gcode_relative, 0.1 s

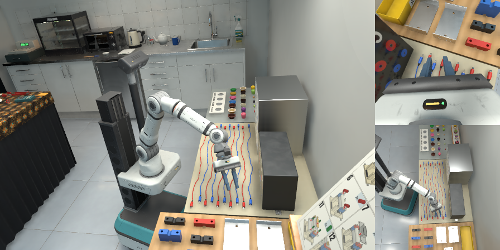R 687 -231 94, 43 -49 -76, -75 -66 0, 28. Base. Camera 998 -1059 909, -45 75 -49, 88 46 -11

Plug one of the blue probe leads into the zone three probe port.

G91 G1 X1.8 Y1.0 Z-2.8
